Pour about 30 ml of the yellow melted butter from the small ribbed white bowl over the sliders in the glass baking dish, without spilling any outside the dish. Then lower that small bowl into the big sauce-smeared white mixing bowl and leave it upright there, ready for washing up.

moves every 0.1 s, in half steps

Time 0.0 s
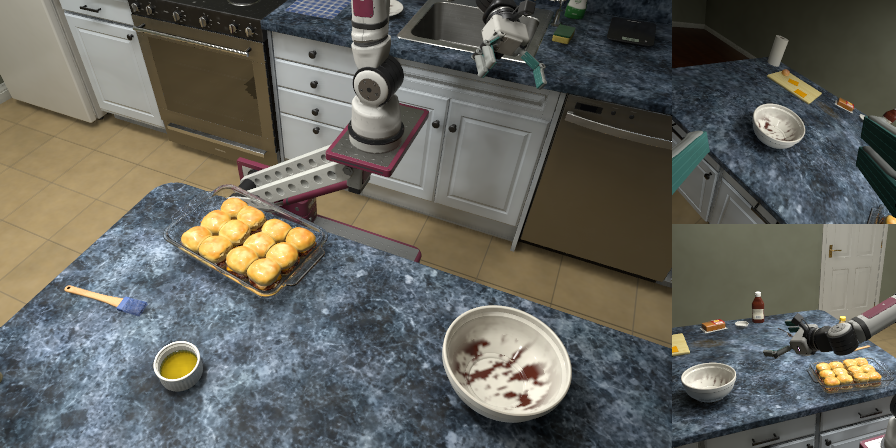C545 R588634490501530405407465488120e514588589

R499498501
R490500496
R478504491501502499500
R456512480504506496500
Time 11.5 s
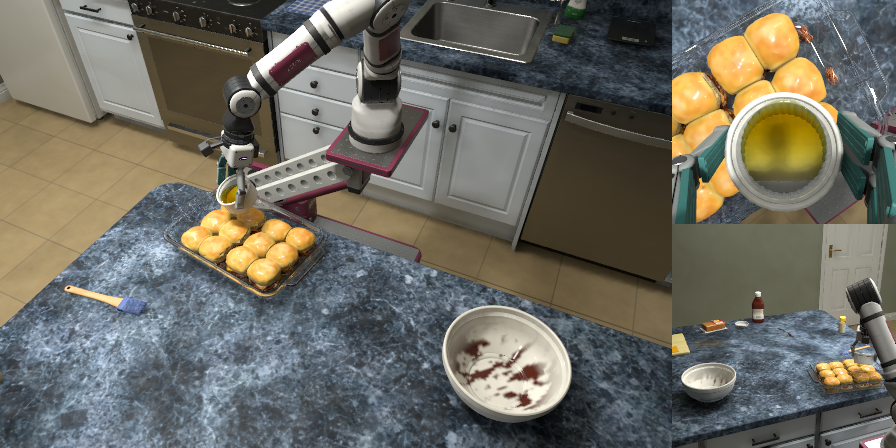C545 R436703486479597490456500590088e520606525

hold
hold
hold
R500494500504500493500
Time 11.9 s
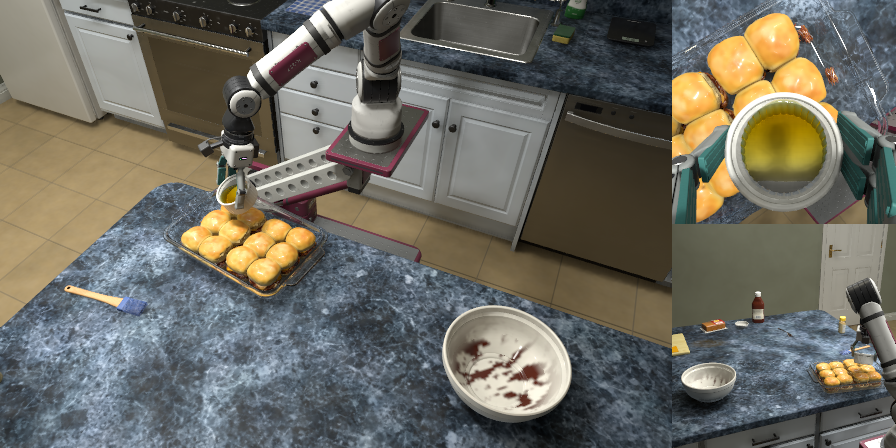C545 R436703486479597490456500590088e520606525

R501494499508500485500
R503494497508500483500
R507494495506500484500
R511494494506500487500
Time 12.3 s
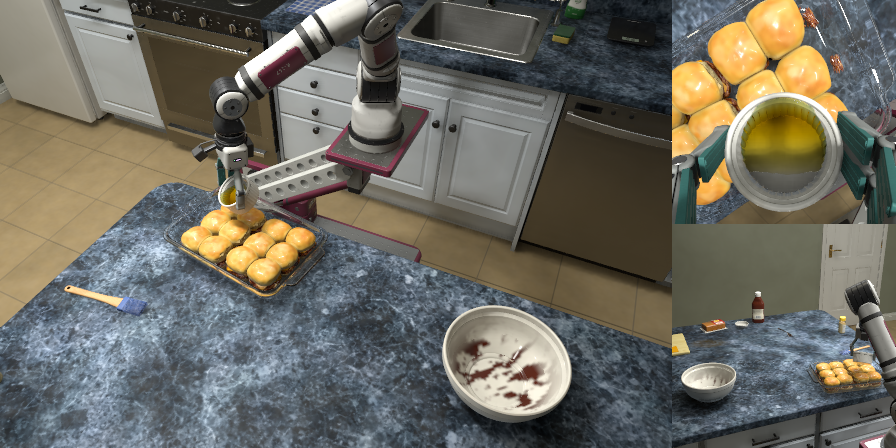C545 R437703484491599496456500590088e516609521

R515496489505500491500
R518494489503500494500
R519494488503500494500
R519496488504500493500
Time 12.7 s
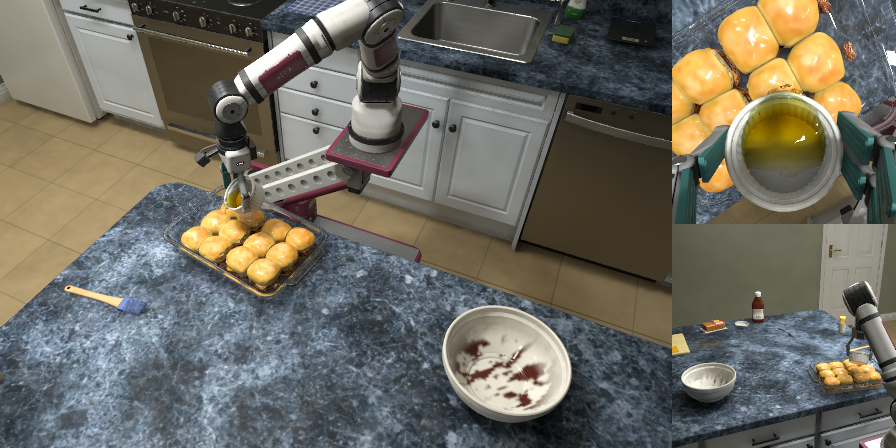C545 R441703481496600498456500590088e516610519

R520496486502500491500
R522496487501500493500
R521494489503500494500
R520496486504500493500
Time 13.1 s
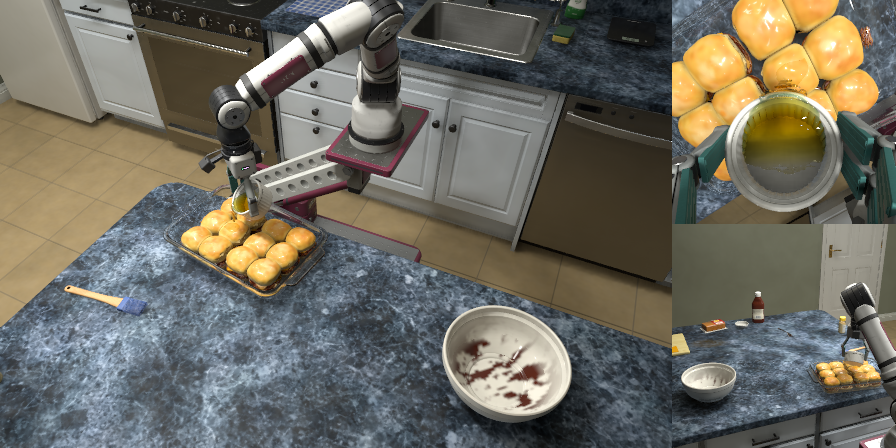C545 R446703478501600501456500590088e517612518

R520496486504500493500
R520496486503500494500
R522496487503500494500
R520494486502500491500
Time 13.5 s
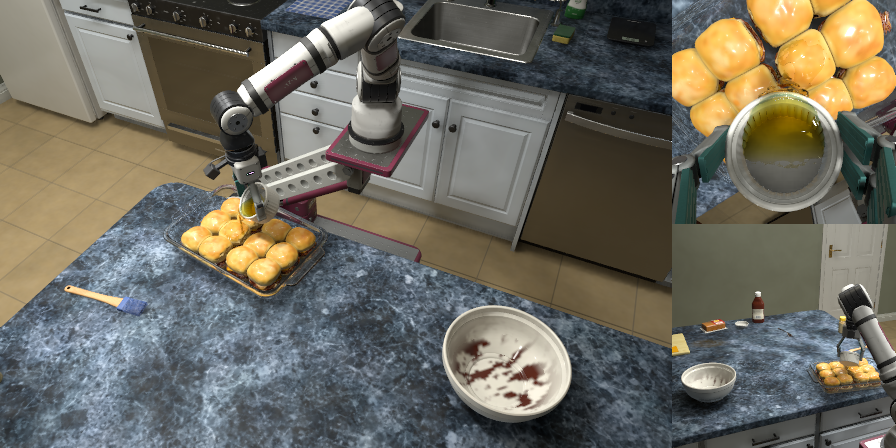C545 R450703475506600503456500590088e518613516

R520494486502500491500
R519496488504500493500
R519496488503500494500
R519496488503500494500
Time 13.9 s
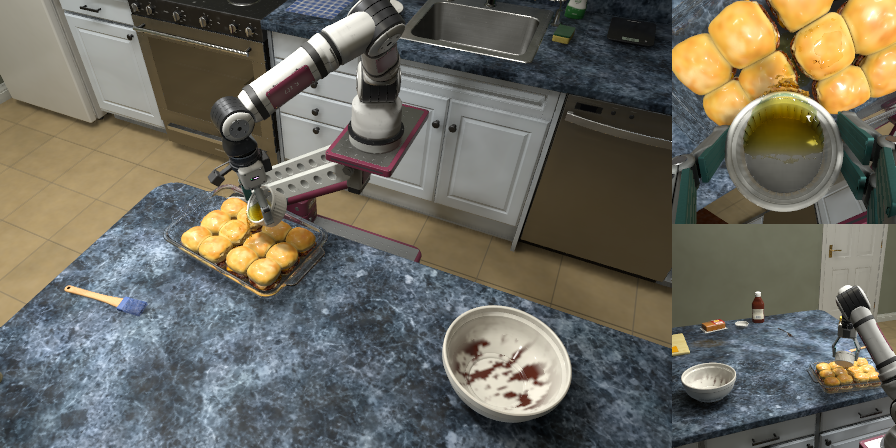C545 R455703471511599506456500590088e517615514

R520496486503500494500
R522496487503500494500
R522496487
R522496487
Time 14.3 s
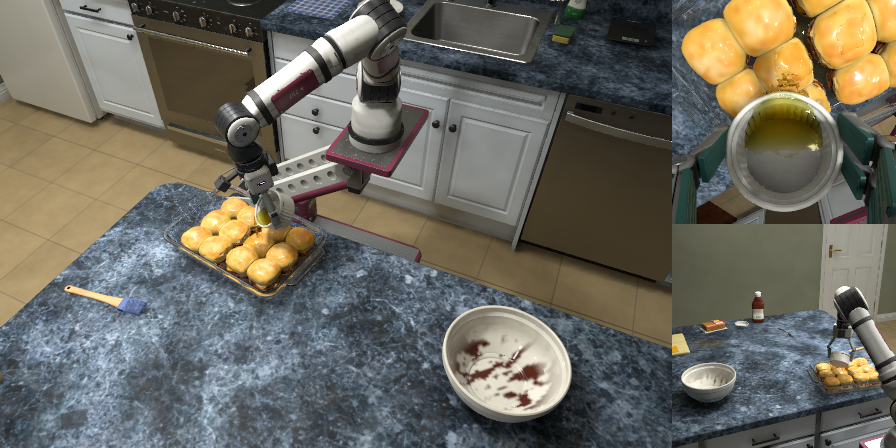C545 R460703468514599507456500590088e518616513

R522496487
R522494487
R522494487
R521496489e507496504
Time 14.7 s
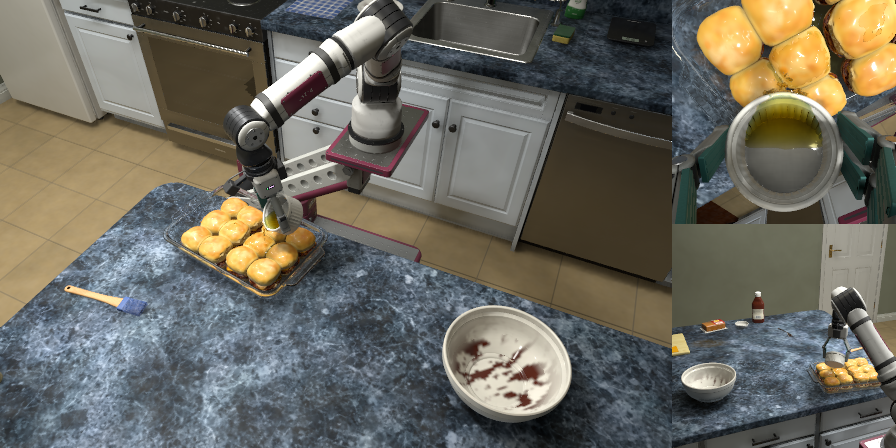C545 R465703465514599507456500590088e521617512

R516496491499500501500
R514494494497500506500
R515494495493500510500
R515496498491500516500
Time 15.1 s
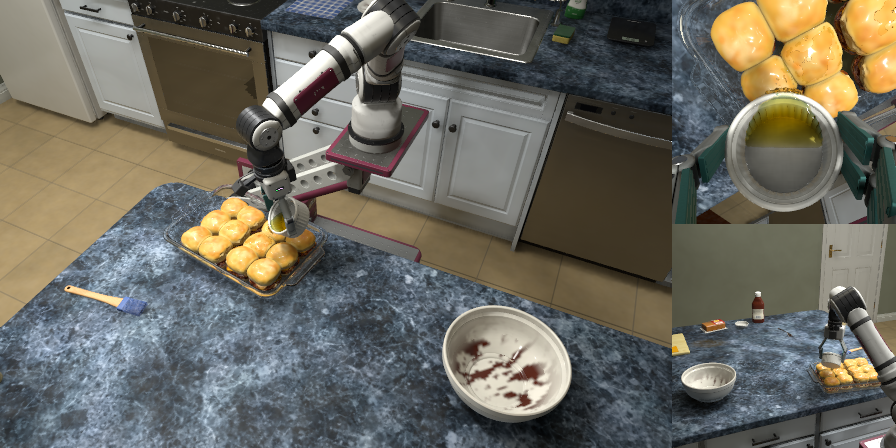C545 R468703463508600504456500590088e525615514

R513496501490500520500
R511496499490500523500
R511496499490500523500
R510498501490500520500
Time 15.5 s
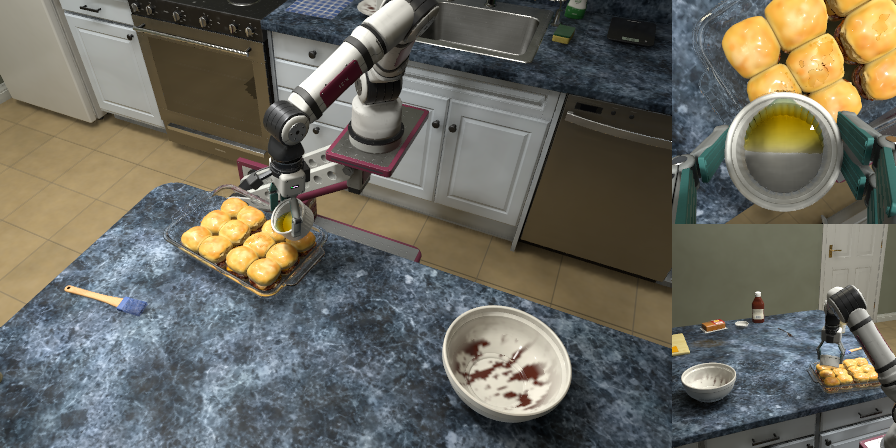C545 R471703463492600496456500590088e535610519

R507498501490500520500e548494516
R504498501491500519500
R504498501494500516500e539504505
hold
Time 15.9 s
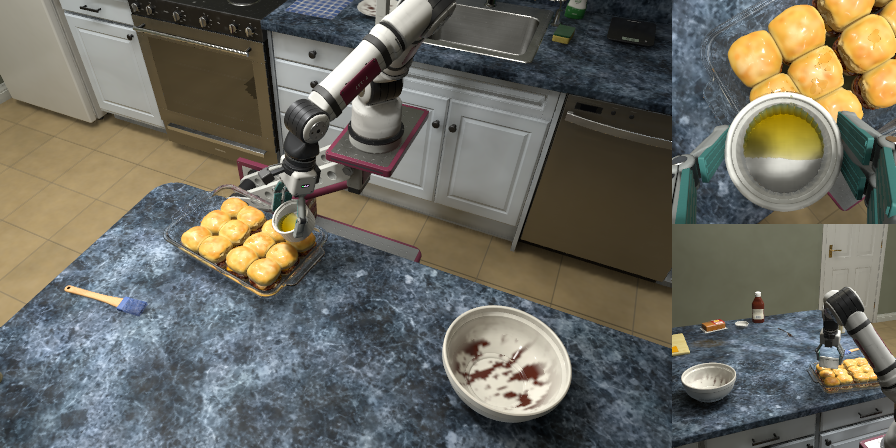C545 R471703463479597490456500590088e544610522

hold
hold
hold
hold
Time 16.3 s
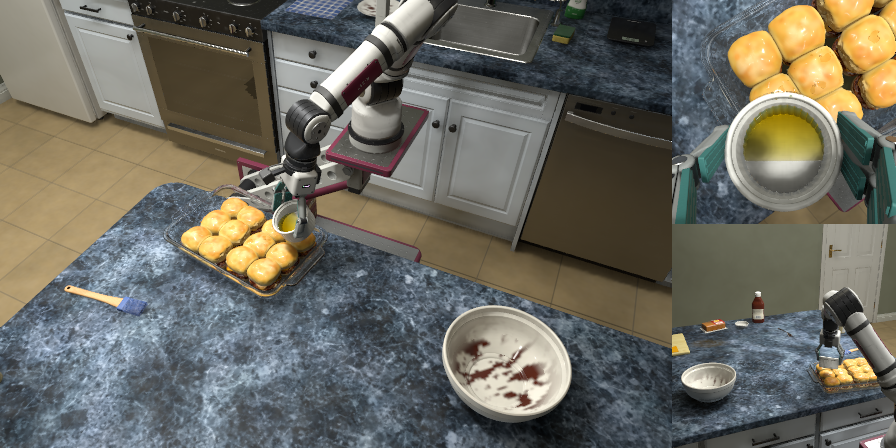C545 R471703463479597490456500590088e545610522

hold
hold
R500496503
hold
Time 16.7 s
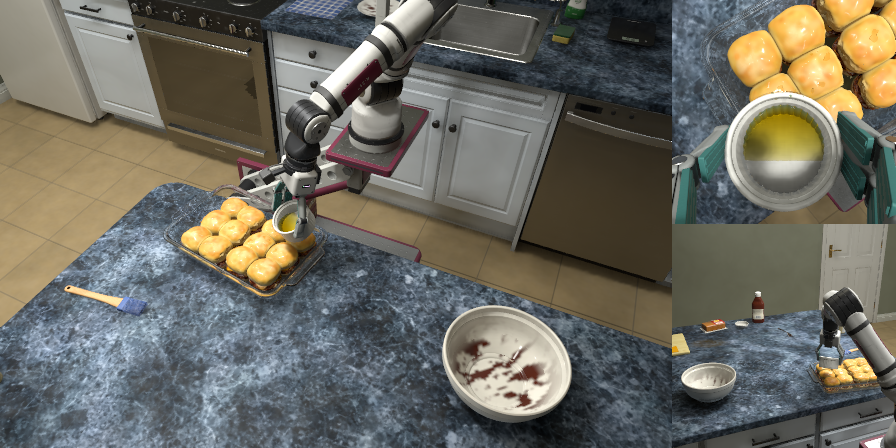C545 R472704463479597490456500590088e545610522

hold
hold
hold
hold
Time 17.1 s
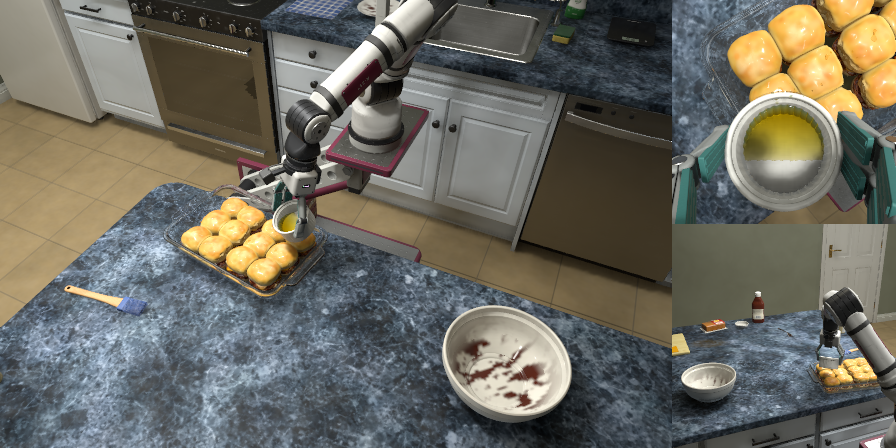C545 R471704463479597490456500590088e545610522

hold
hold
hold
hold
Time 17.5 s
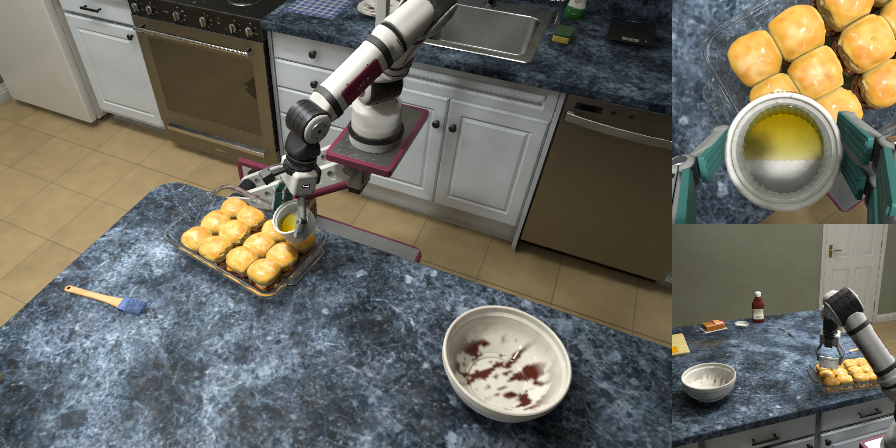C545 R471704463479597490456500590088e545610522

hold
hold
hold
hold
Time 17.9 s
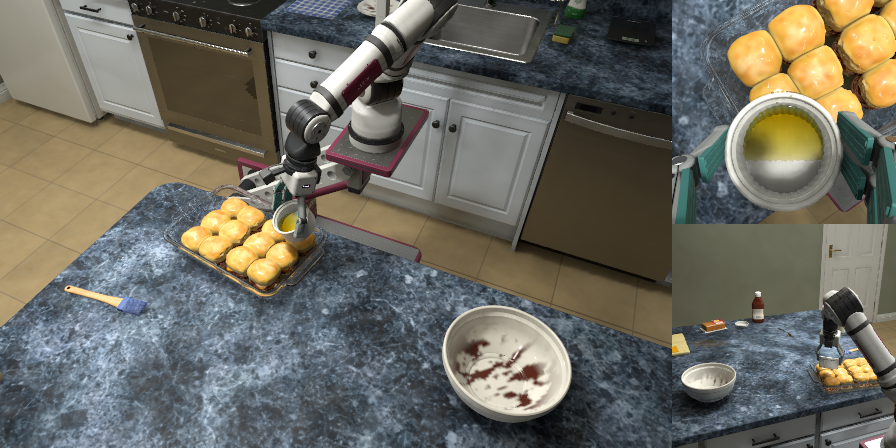C545 R471704463479597490456500590088e545610522

hold
hold
hold
hold
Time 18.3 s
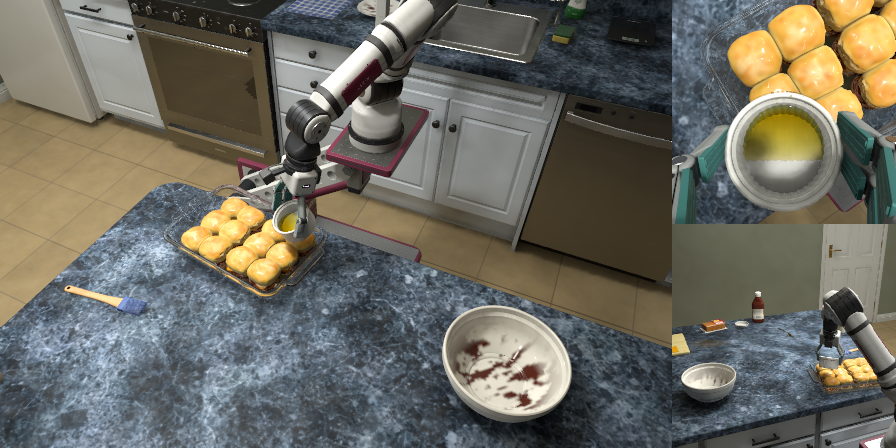C545 R471704463479597490456500590088e545610522

hold
hold
hold
hold
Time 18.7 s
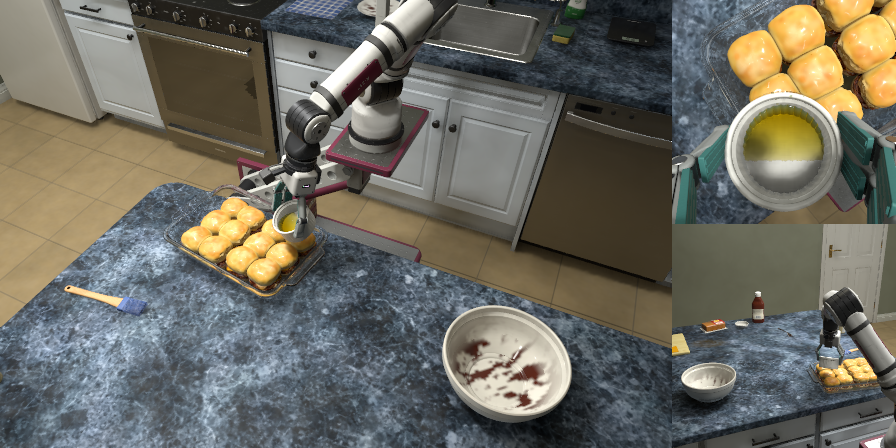C545 R471704463479597490456500590088e545610522

hold
hold
hold
hold
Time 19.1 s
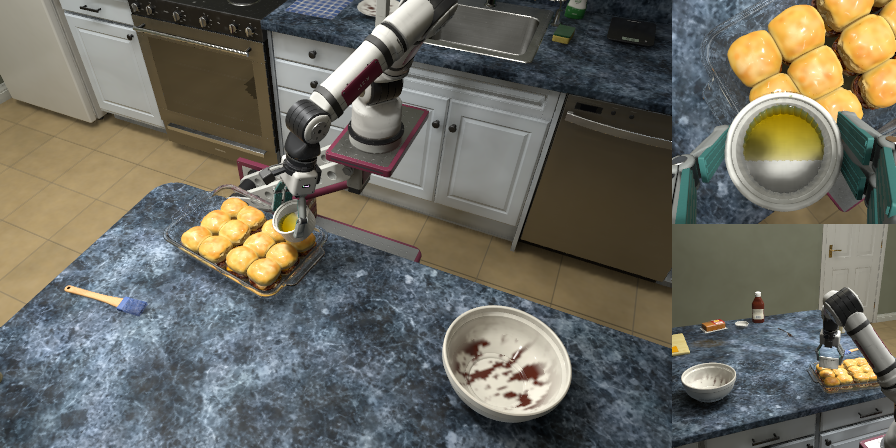C545 R471704463479597490456500590088e545610522

hold
hold
hold
hold
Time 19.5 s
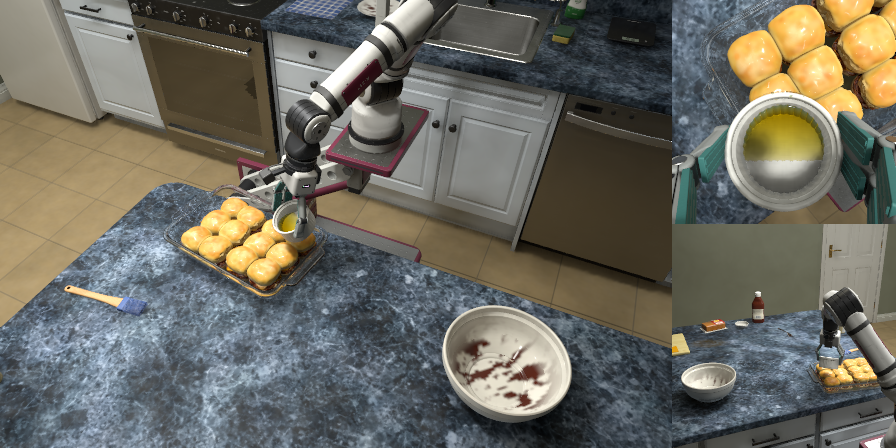C545 R471704463479597490456500590088e545610522

hold
hold
hold
hold
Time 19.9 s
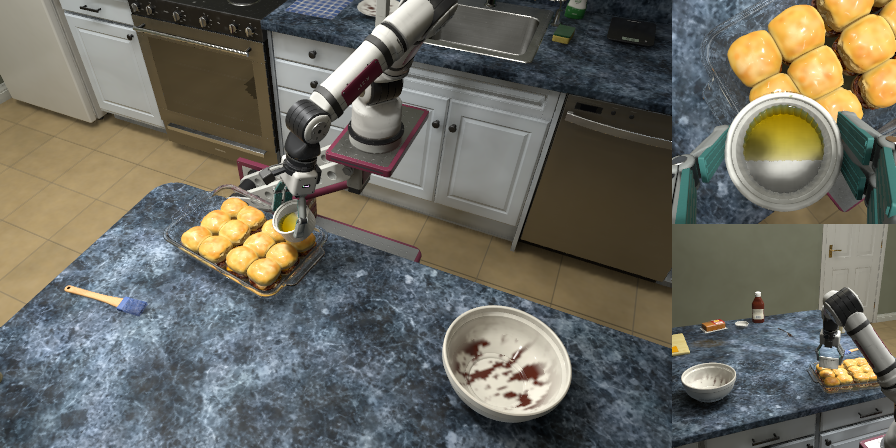C545 R471704463479597490456500590088e545610522

hold
hold
R507494495
R515494489499500501500
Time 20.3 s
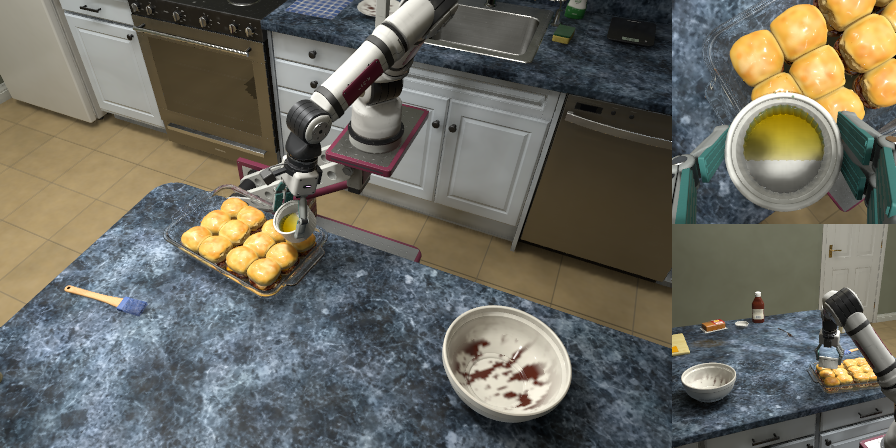C545 R472703462479597490456500590088e545610522

R530492478497496506500
R542490468493494510500
R551490457490490518500e568522502
R555488453487488523500e585528507
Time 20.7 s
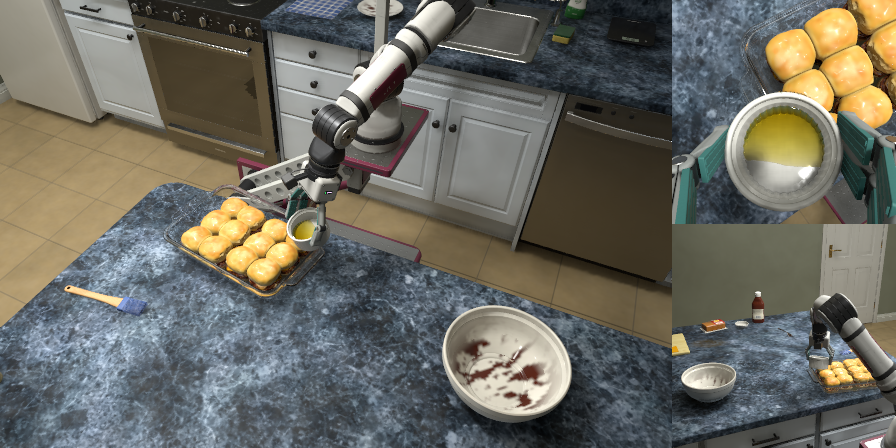C545 R482702454470594483451500587088e554612523

R558488453484486526500
R555486453483484528500
R555488453483482525500
R564488447484478524500
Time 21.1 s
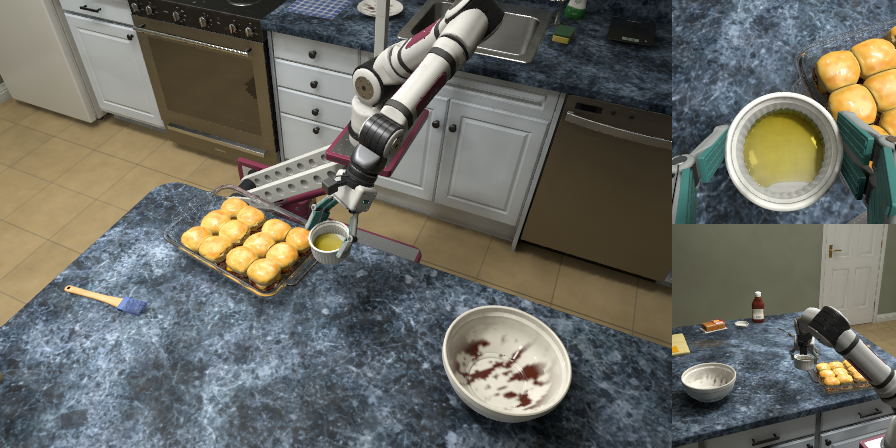C545 R495700443456583467440500580088e571617527

R566486447487476518500
R575486441491474510500e536518511
R577486438495472503500e519512503
R579488436497470500500
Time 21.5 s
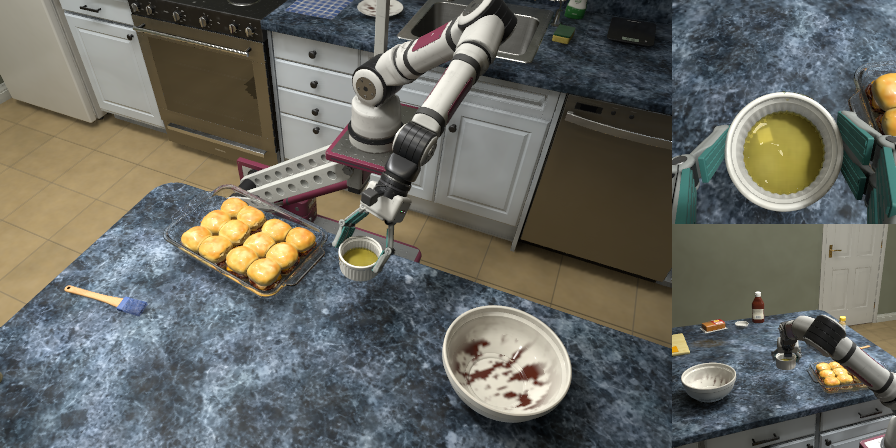C545 R512698429458578454426500567088e579622529

R576488439500468500500
R577488438500468500500
R577488440499468499500
R577490440500468497500
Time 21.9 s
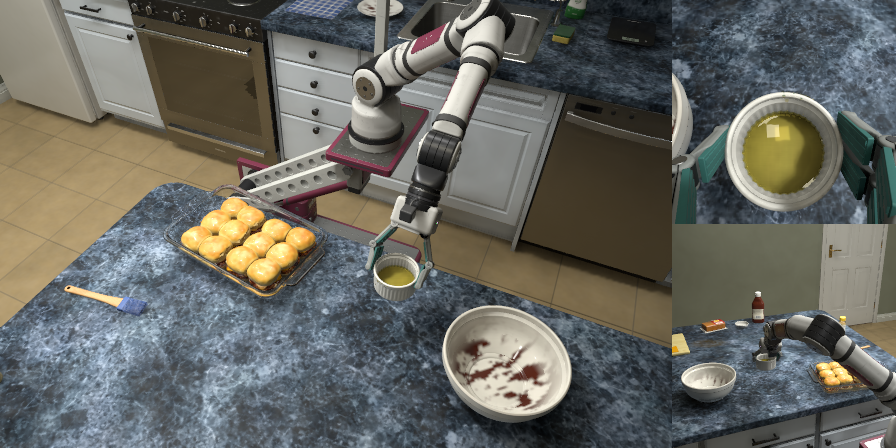C545 R529697416470578445412499547088e577622527

R576488439500468497500
R577490438499468499500
R579490439499470499500e482510476
R580492437499472499500e483518468
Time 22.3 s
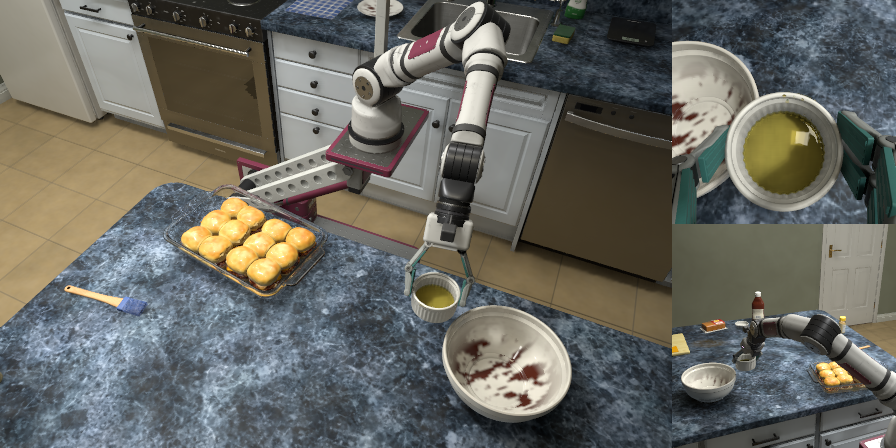C545 R547696402484578440403500526088e574624522

R580492435499472499500e487528464
R580492435499474499500e486534461
R580492437499476499500
R575494441499480499500
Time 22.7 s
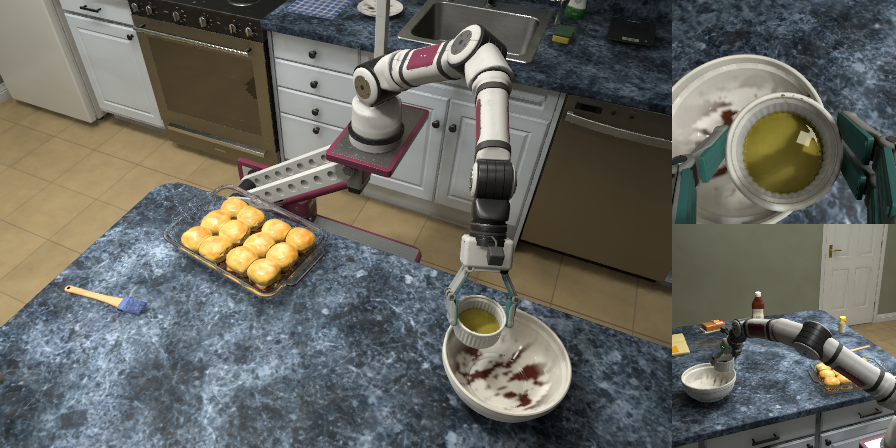C545 R565696388495578438400500508088e572632513

R562494448499486499500
R549494460499492499500
R531492474
R517494483
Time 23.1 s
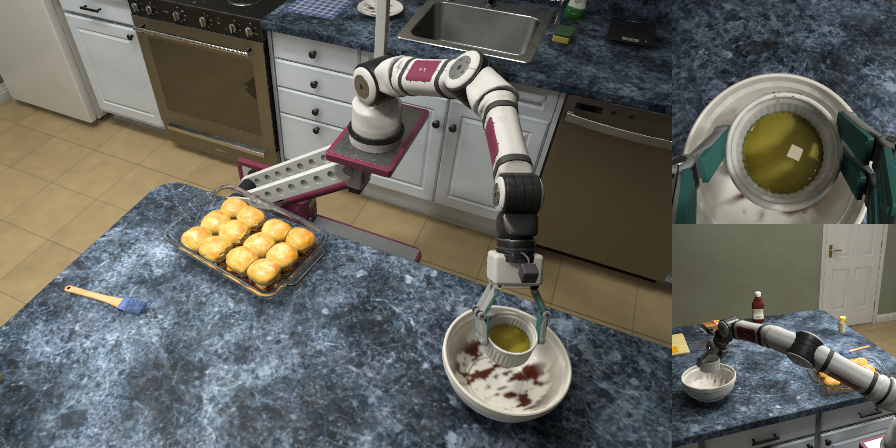C545 R575696380498578438400500503088e571643506

hold
R501494501
hold
hold
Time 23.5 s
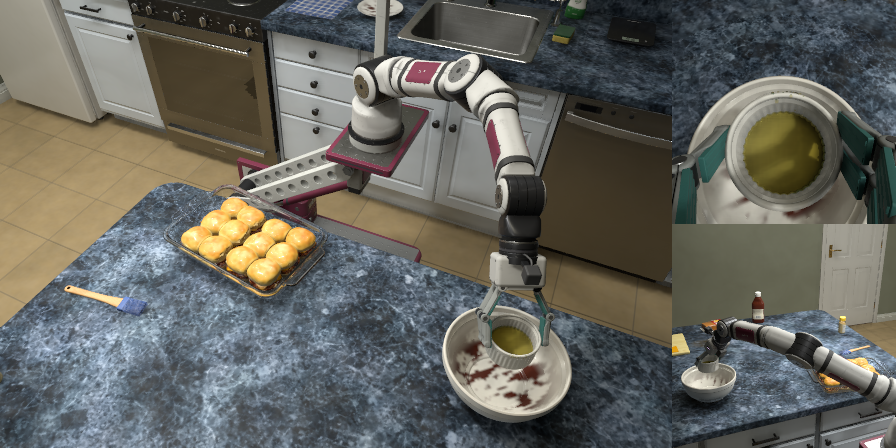C545 R576696379499578437400500503088e570644505

hold
hold
R497494503
hold
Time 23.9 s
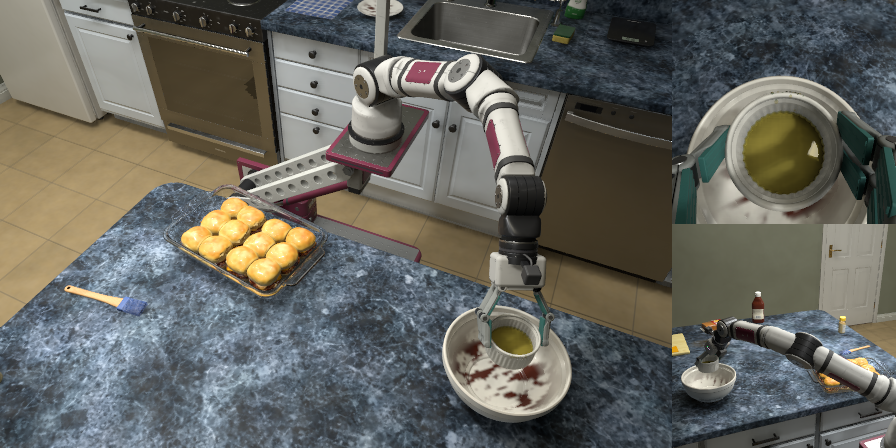C545 R575696379499578437400500503088e570644505

R497494503
hold
hold
hold
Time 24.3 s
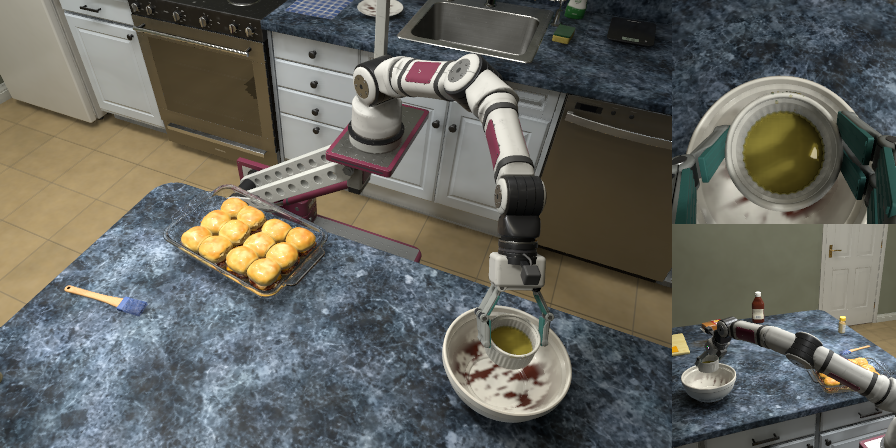C545 R575696379499578437400500503088e570644505

hold
hold
hold
hold
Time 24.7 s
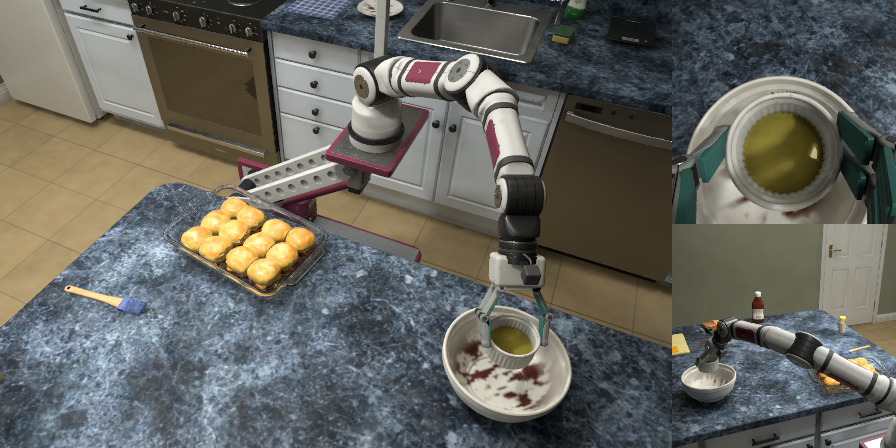C545 R575696379499578437400500503088e570644505

hold
hold
hold
hold
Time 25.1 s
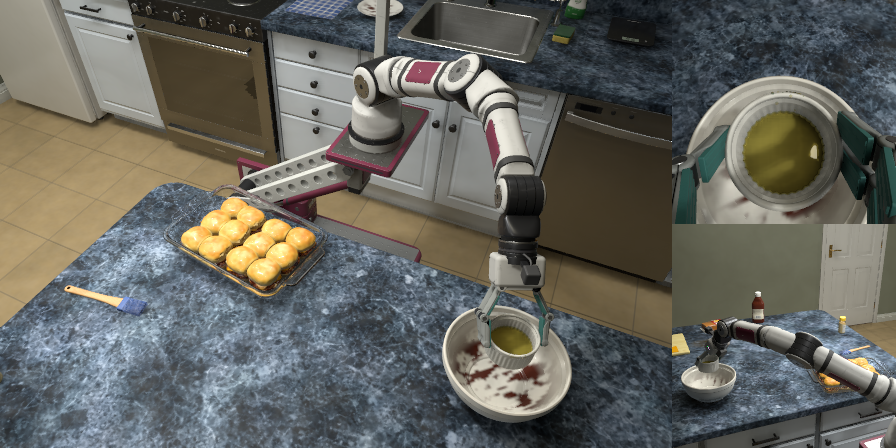C545 R575696379499578437400500503088e570644505

hold
hold
hold
hold
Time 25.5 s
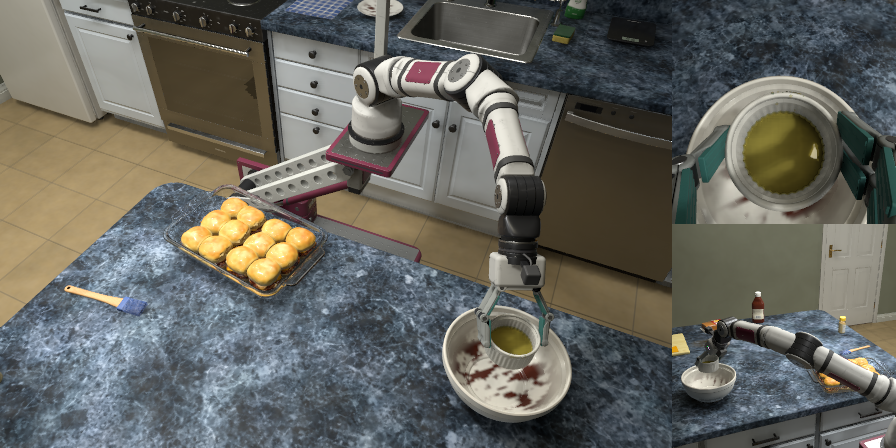C545 R575696379499578437400500503088e570644505

hold
hold
hold
hold
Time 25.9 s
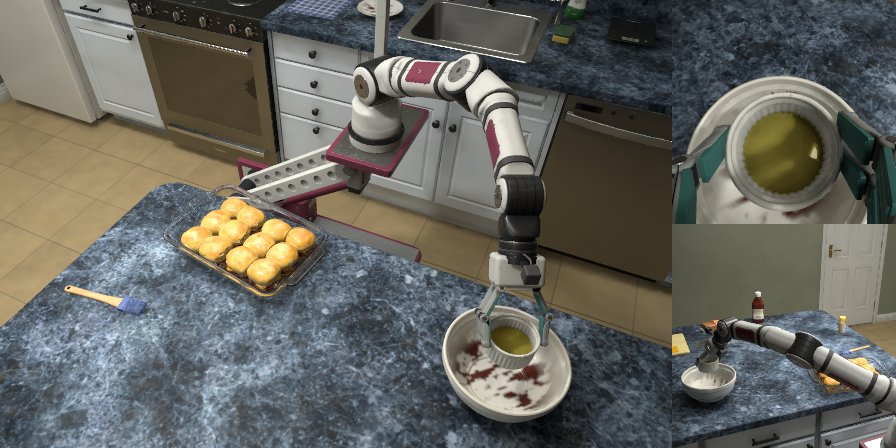C545 R575696379499578437400500503088e570644505

hold
hold
hold
hold
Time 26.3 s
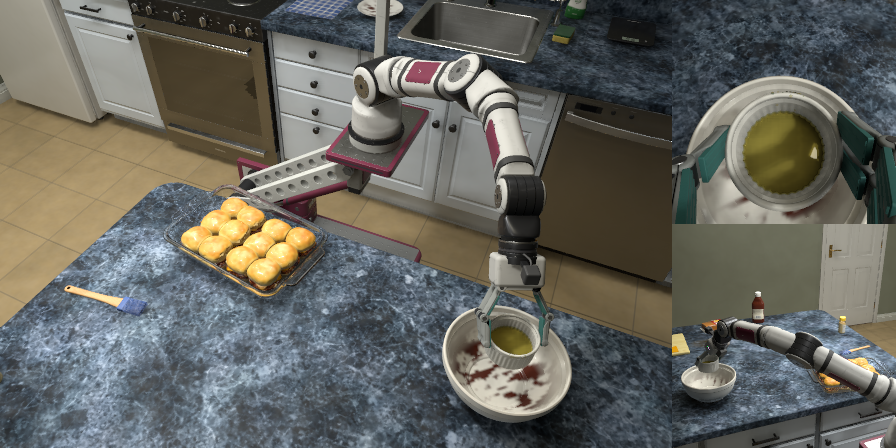C545 R575696379499578437400500503088e570644505

hold
hold
hold
hold
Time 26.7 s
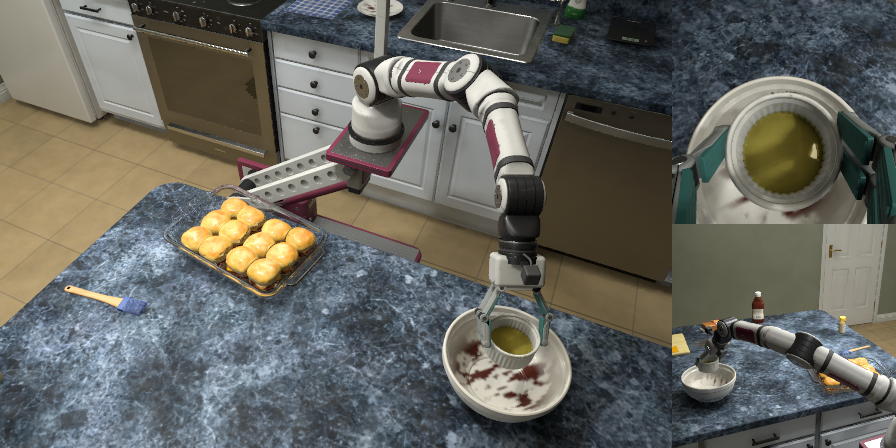C545 R575696379499578437400500503088e570644505

hold
hold
R500502503
R500516503
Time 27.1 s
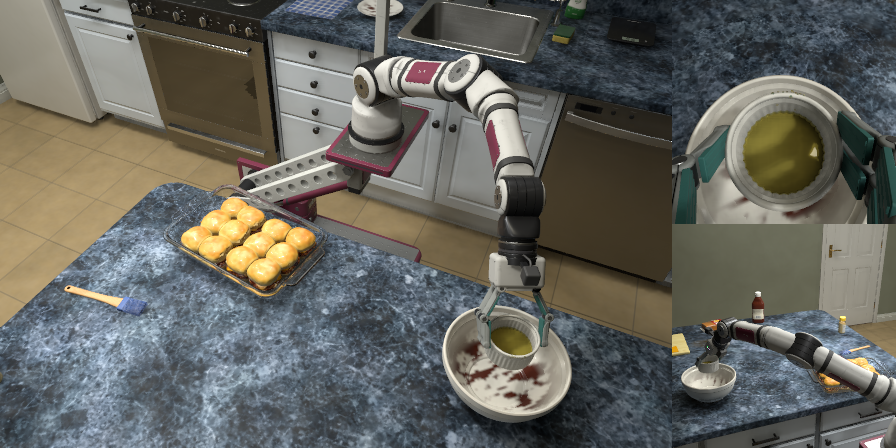C545 R575697379499578437400500503088e570644505

R503536503
R503554503
R503572503
R503578503
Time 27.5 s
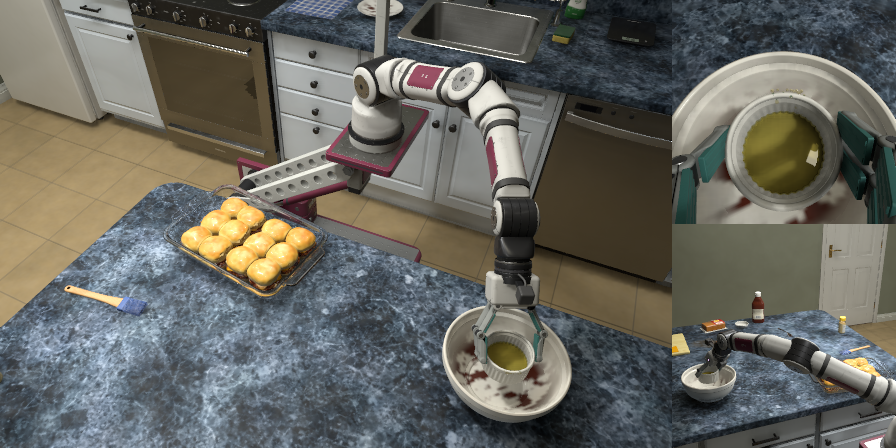C545 R576711379499578437400500503088e573648504

R500576503
R500566503
R497548503
R500530503
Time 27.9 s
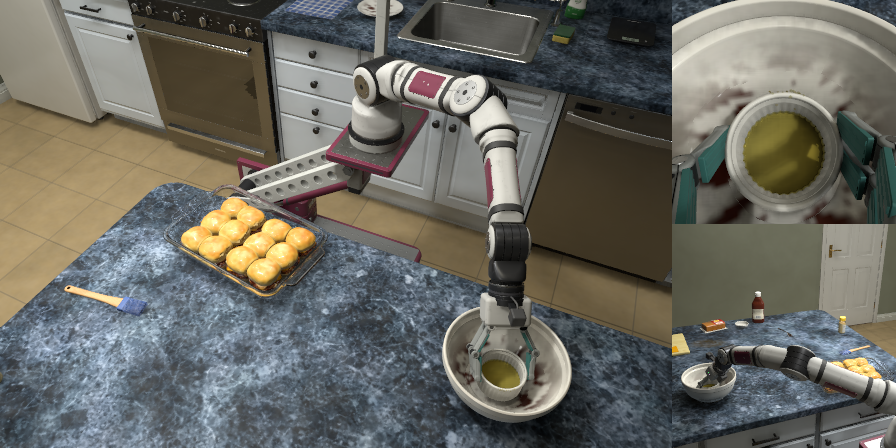C545 R576725379498578437400500503088e574655502

R499516504e494502495
R499508504e494500495
R497500503
hold
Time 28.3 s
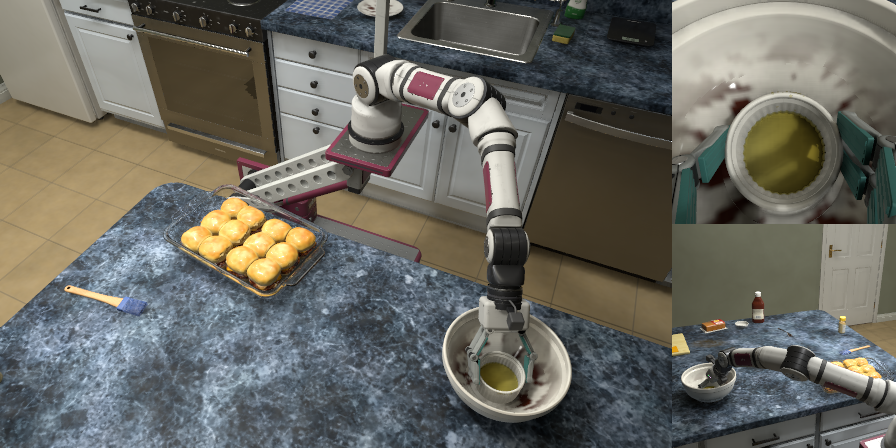C545 R576727379498578437400500503088e574655502

hold
R500500503500500500520
hold
hold
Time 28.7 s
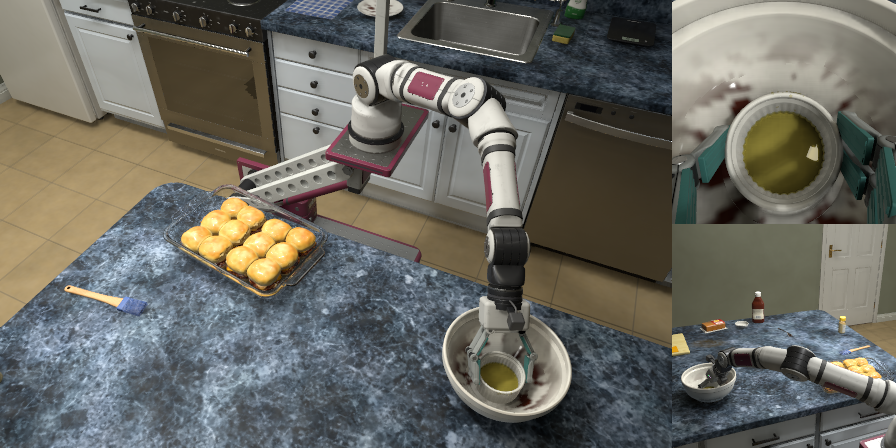C545 R576727379498578438400500503088e574656501

hold
hold
hold
hold
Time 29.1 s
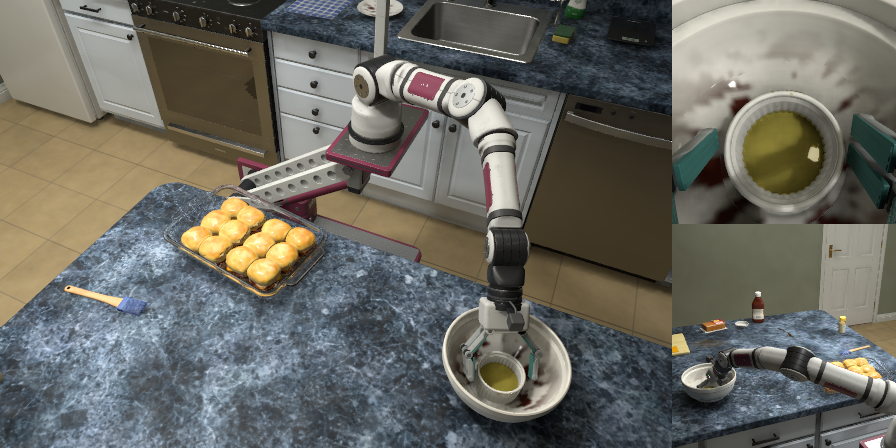C545 R576728379498578438400500503108e574656501

hold
R499494501
R499486501
R499474501
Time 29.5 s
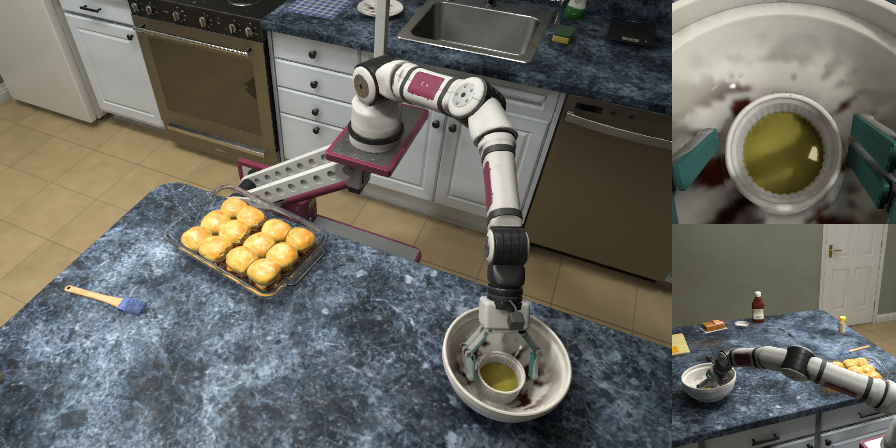C545 R576726379498578437400500503108e574655502

R500452503
R499432504500500500512
R499416510
R501410517
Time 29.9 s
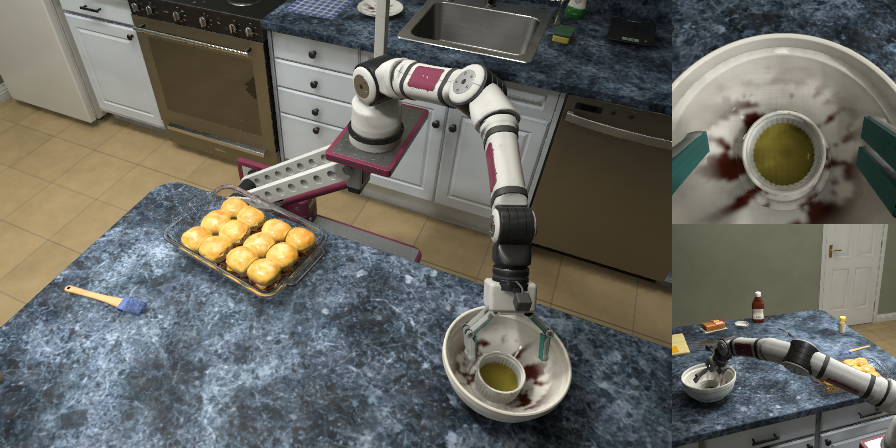C545 R577712380499578437400500502120e573649504

R499408526
R498412533
R501416535
R499428537
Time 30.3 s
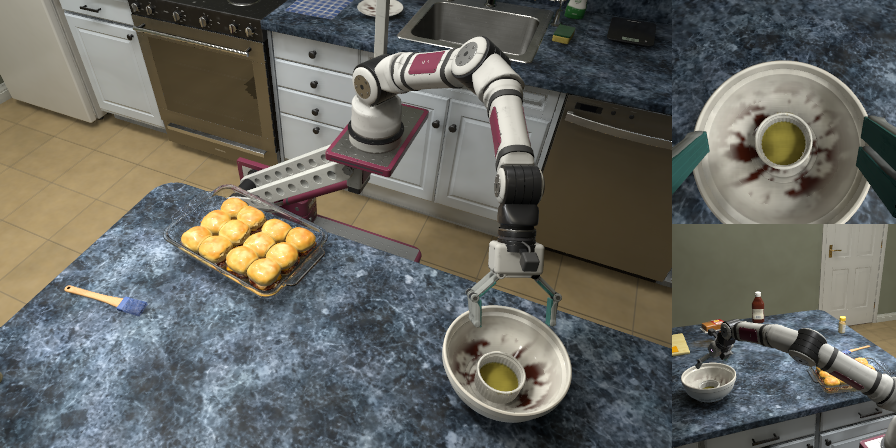C545 R577694387499578437400500502120e575638511

R500444530
R498464520
R499482510
hold
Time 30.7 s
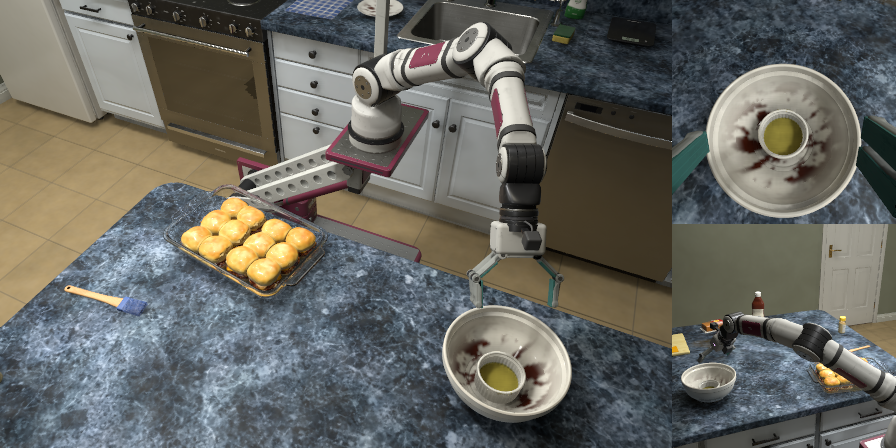C545 R576687390498578438400500503120e575632516

hold
hold
hold
hold
